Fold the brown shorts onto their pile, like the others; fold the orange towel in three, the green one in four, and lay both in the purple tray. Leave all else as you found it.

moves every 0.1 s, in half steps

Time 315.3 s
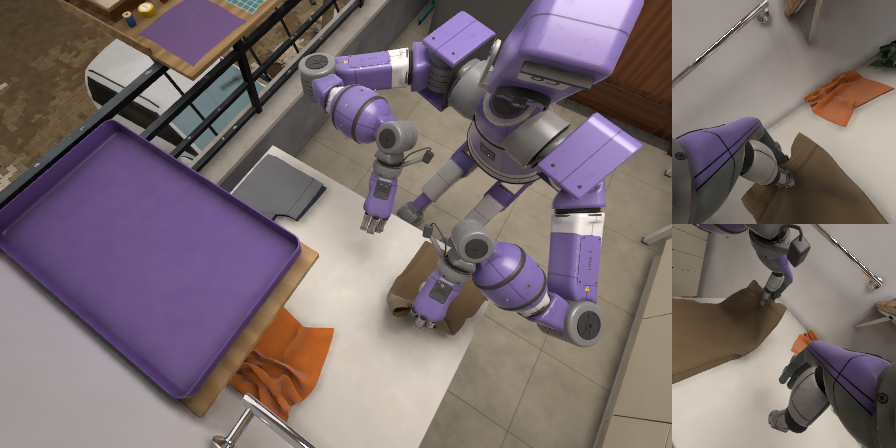C566 R523702342492600503476501403040t515519624i521574625m504575626r487575621e486666423 L543703284494599488552514584003t514464627i521447626m503446626r487452622e619690278

hold
L500498500500500500500
hold
hold
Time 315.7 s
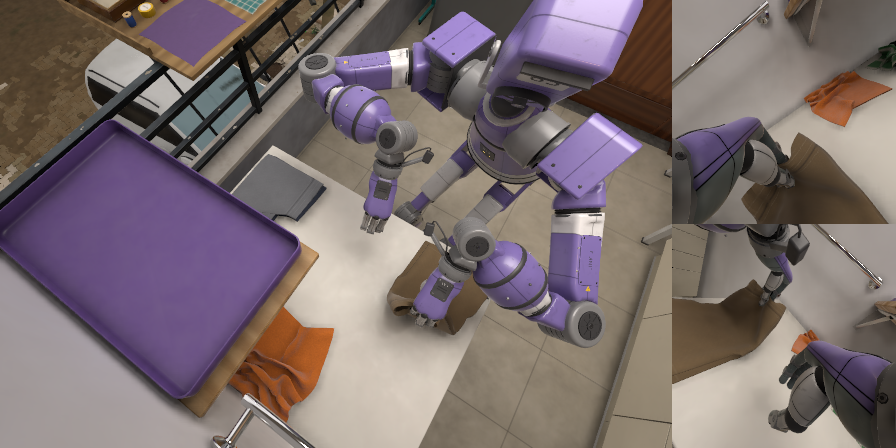C566 R523702342492600503476501403040t515519624i521574625m504575626r487575621e486666423 L544703284494599488552514584003t514464627i521447626m503446626r487452622e619690277

hold
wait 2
B495498500
B483494500
B468488500
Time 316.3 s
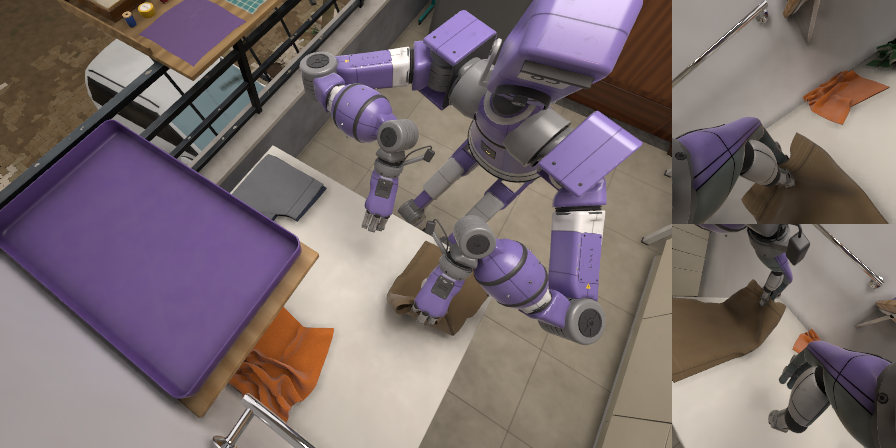C566 R525703345492600503476501403040t515519624i521574625m504575626r487575621e487666425 L545704287494599488552513584003t514464627i521447626m503446626r487452622e621690280

L505496507 B455484500
B448481500
B445480499
B451482499
